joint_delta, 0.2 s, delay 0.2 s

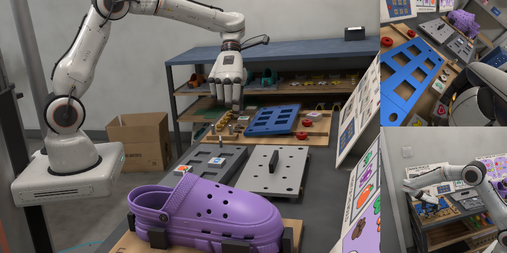R joints -22 27 86 -64 111 98, 595 86 834, 1 0 -100, -28 -96 -1, 15, tips 21 41 176, 22 92 178, 9 62 104, -14 57 93, -30 56 84. Torso joints 333. Base. Camera 481 -1199 1224, -3 95 -31, 99 0 -11

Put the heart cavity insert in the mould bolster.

R500495493492514487485t502530491i504471489m500500492r500501493l501502494 B500500500
